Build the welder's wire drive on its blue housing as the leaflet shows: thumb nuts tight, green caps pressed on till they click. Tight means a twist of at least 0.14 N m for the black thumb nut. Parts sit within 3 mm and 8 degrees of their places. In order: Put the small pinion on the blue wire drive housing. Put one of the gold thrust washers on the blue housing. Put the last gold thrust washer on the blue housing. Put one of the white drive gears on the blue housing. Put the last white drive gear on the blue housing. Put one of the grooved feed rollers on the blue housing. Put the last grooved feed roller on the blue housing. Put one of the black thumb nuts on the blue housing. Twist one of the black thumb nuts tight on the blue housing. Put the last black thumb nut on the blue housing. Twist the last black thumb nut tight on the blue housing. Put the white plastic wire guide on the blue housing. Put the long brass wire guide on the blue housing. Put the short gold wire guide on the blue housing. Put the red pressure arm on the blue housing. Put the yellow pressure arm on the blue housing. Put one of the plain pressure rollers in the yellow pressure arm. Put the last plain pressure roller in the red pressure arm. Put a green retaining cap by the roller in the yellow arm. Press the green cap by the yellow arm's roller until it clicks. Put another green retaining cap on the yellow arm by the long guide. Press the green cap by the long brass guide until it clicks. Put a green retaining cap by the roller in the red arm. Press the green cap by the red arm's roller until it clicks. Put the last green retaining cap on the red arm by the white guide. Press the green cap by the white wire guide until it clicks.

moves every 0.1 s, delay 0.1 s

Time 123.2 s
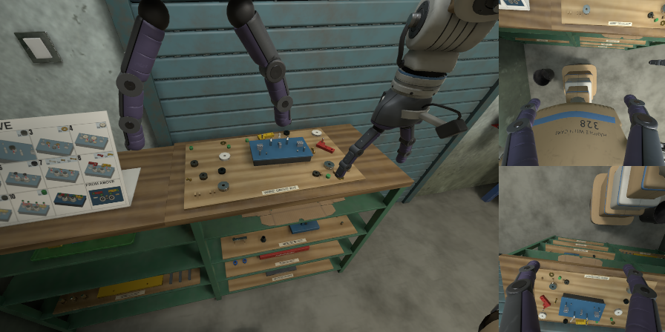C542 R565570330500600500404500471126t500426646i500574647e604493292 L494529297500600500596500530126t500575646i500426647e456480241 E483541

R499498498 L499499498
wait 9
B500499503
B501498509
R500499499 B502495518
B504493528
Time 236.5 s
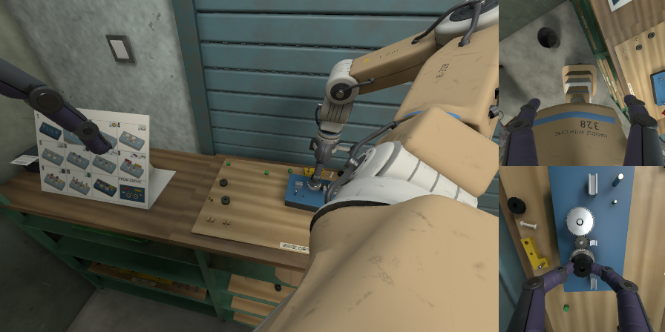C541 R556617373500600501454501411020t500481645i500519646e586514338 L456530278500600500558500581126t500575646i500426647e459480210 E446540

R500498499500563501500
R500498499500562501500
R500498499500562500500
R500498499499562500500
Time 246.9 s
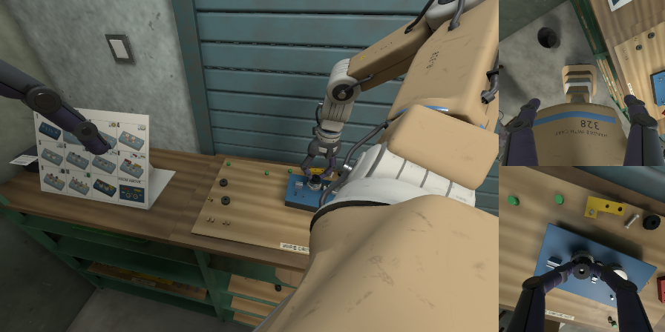C541 R556616373499600501600501505019t500482646i500518646e580507338 L456530277500600500558500581126t500575646i500426647e459480209 E446540

R500499495498525499500i500476490
R500499495499521500500
R499498494499513500500
hold
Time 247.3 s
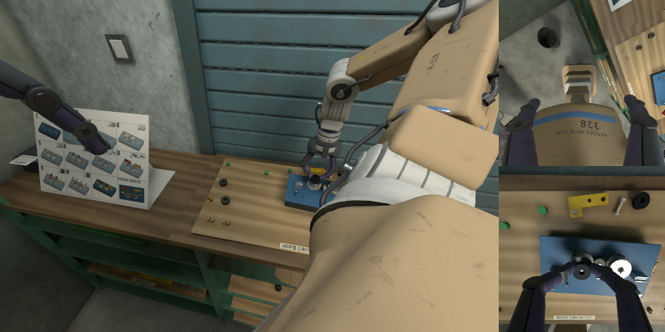C541 R557616374500600501596500474018t500482645i500517646e581508338 L456530277500600500558500581126t500575646i500426647e459480209 E446540

hold
hold
R500498498500500500500
hold
hold
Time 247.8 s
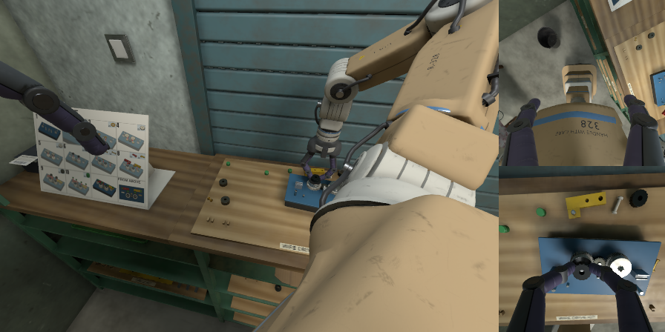C541 R557616374501600500596499472018t500482645i500517646e581509338 L456530277500600500558500581126t500575646i500426647e459480209 E446540

hold
R500499499500500500500
hold
R500498498
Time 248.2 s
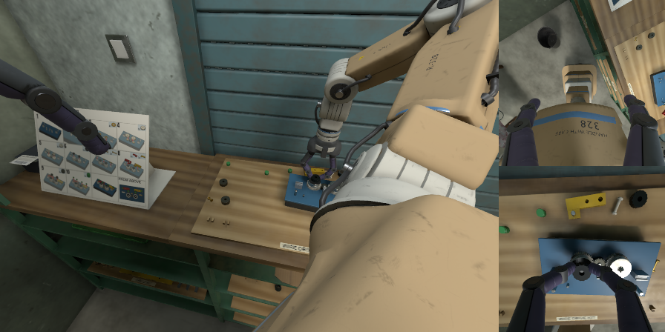C541 R557616374501600501596499472017t500482645i500517646e581509339 L456530278500600500558500581126t500575646i500426647e459480209 E446540

hold
R500499499
hold
hold
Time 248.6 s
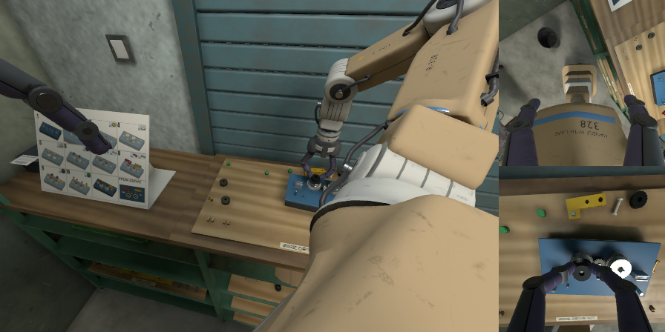C541 R557616375501600500596499472017t500483645i500517646e581509339 L456530278500600500558500581126t500575646i500426647e459480210 E446540

hold
Rt500512495i500482492
Rt500504499i500493498
Rt500499500i500501500
Rt500497500i500503500
Rt500495500i500504500
Rt500493500i500506500
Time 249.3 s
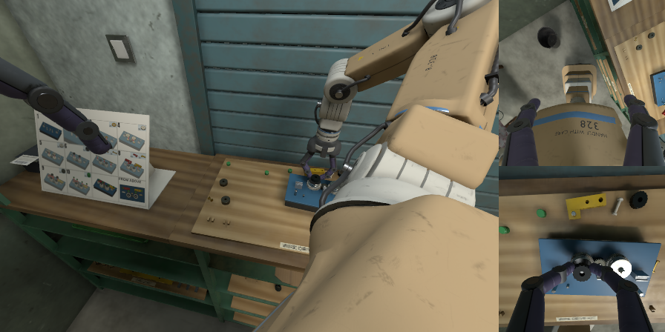C541 R557616375501600500596499472022t500480645i500519646e581509340 L456530278500600500558500581126t500575646i500426647e459480210 E446540

Rt500496500i500506500
Ri500503500
R501497498t500498500i500503500
R500488496499501501500
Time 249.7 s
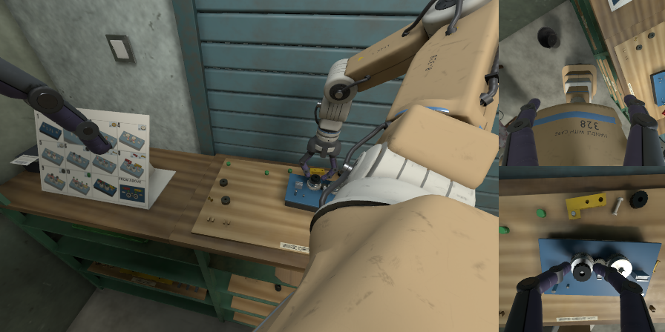C541 R557616375501600500596499472033t500475645i500525647e581509340 L456530278500600500558500581126t500575646i500426647e459480210 E446540

R501480494499502501500
R509481500500514500500
R519489508500528500500
R524496513499538500500
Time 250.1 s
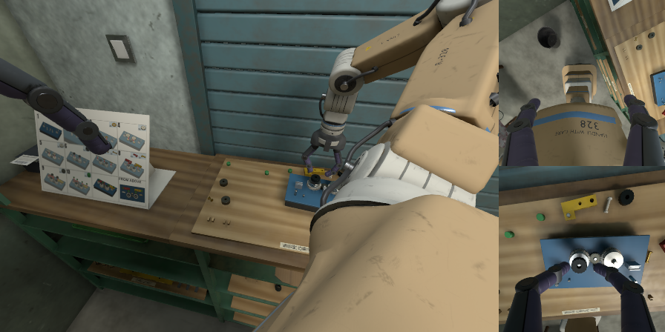C541 R559611375500600500591500459036t500473646i500526647e582506337 L456530278500600500558500581126t500575646i500426647e459480210 E446540

R525500514500542500500
R523503514500543499500
R521505512500543499500
R520506510500543499500
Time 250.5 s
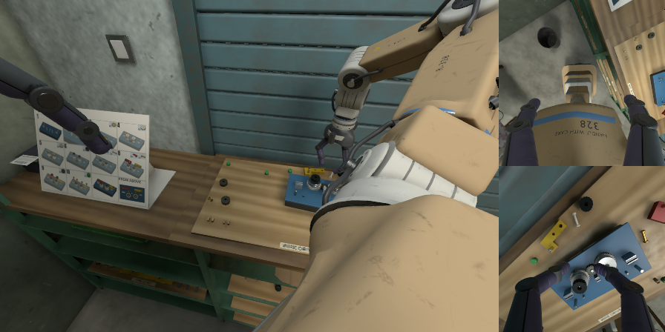C541 R569612381500600499553499415036t500473646i500526647e584509336 L456530278500600500558500581126t500575646i500426647e459481210 E446540

R519507510501543500500
R519508510501542499500
R519508511500543499500
R520508511500543499500
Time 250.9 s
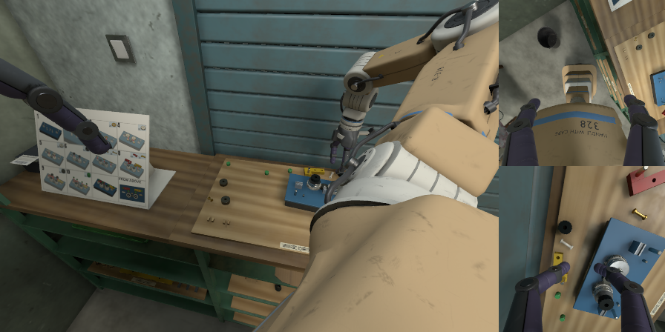C541 R577615386500600499494499400036t500473646i500526647e587515338 L456530278500600500558500581126t500575646i500426647e459480210 E446540

R521509512501543499500
R523510513501541499500
R522510512500537500500
R517508509500527500500
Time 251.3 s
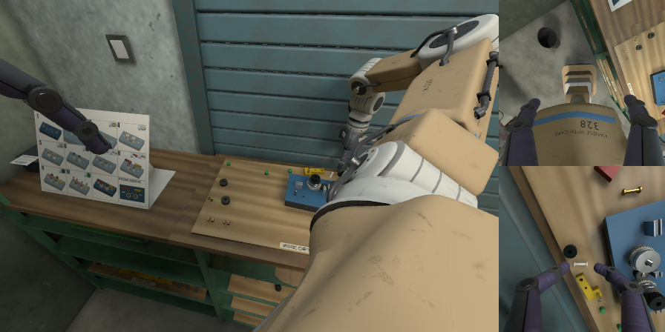C541 R586620392500600499438499421036t500473646i500526647e587523342 L456530278500600500558500581126t500575646i500426647e459480210 E446540

R511506505501517499500
R505503501501508499500
R502500499
hold
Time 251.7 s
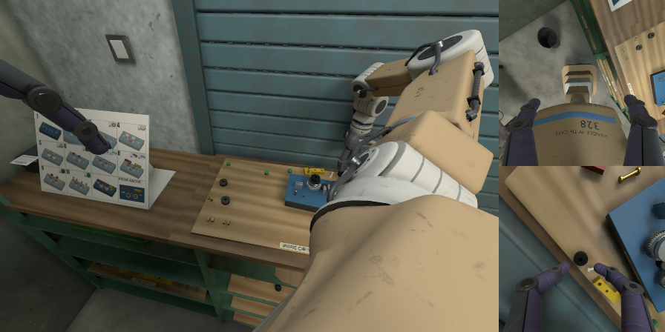C541 R590623394500600499422499437036t500473646i500526647e586528344 L456530278500600500558500581126t500575646i500426647e459480210 E446540

hold
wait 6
R499498497
hold
R500498498
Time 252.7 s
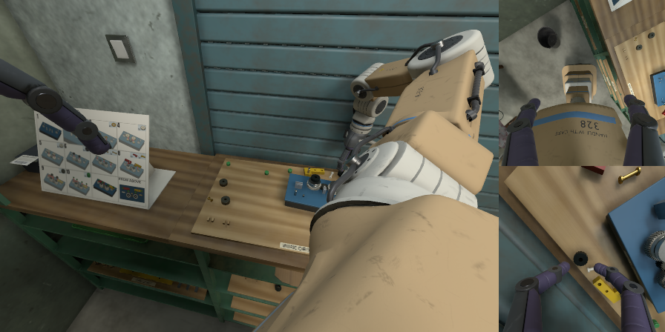C541 R590622394500600499423500437036t500473646i500526647e587528344 L456530278500600500558500581126t500575646i500426647e459480210 E446540

hold
R500499498
R500507499
R500516500
R501519500
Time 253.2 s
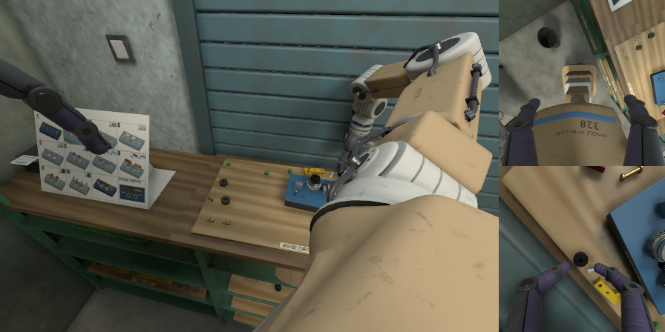C541 R590625395500600499423499437036t500473646i500526647e586528344 L456530278500600500558500581126t500575646i500426647e459480210 E446540

R501517499
R500510498
R500506498t500504500i500495500
R500503498
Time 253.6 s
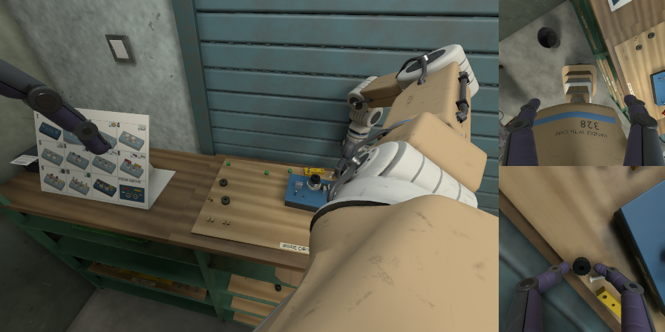C541 R590631395500600499423499437036t500473646i500526647e586533346 L456530278500600500558500581126t500575646i500426647e459480210 E446540

R500501498t500504500i500495500
Rt500504500i500495500
Rt500504500i500495500
Rt500504501i500495500
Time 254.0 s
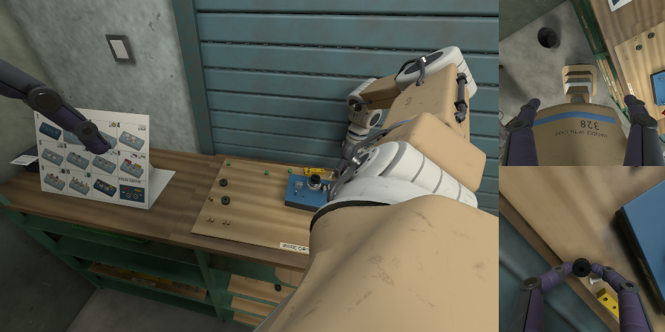C541 R590632395500600499423500437025t500479646i500520647e585534346 L456530278500600500558500581126t500575646i500426647e459480210 E446540

Rt500501500i500498499
Rt500505498i500490497
Rt500510495i500483493
Rt500513495i500481492
Rt500513495i500481492
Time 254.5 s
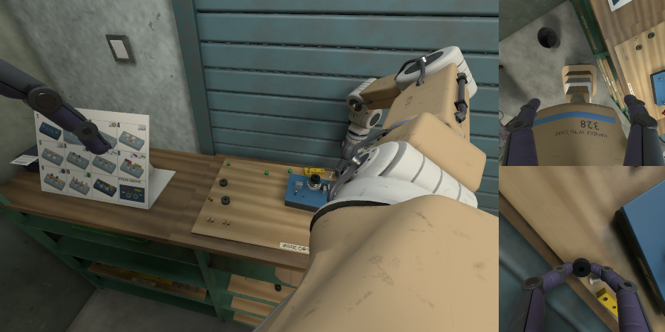C541 R590632395500600499423500437021t500480646i500518646e586534346 L456530278500600500558500581126t500575646i500426647e459480210 E446540

R500497498
R499488497501499500500
R499478495501495500500
R495475490500481500500
